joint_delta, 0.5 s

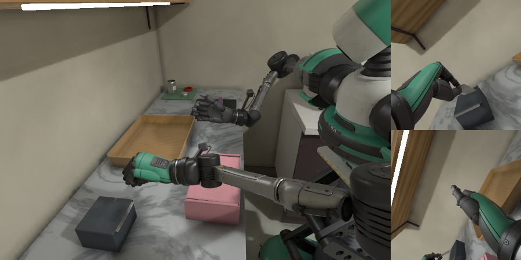R joints 90 87 -119 136 120 65 48, 482 -248 217, 73 61 30, 65 -76 -2, 0, tips 64 96 80, 23 80 105, 5 84 111, -13 78 105, -32 68 91. L joints 111 37 -119 98 -4 -45 114, 689 69 171, 68 -17 -71, -69 16 -70, 0, tips 15 -36 124, 17 -48 124, 6 -44 67, -10 -42 59, -22 -41 54. Torso joints 224. Base. Camera 523 535 564, -2 -88 -48, -100 5 -5

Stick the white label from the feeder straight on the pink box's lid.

R501502501502501498499500t500500501i500501500m500500500r500500500l500500500 L532464510732554252475500t501495499i500504499m500500500r500500500l501500500 T499 B500500500
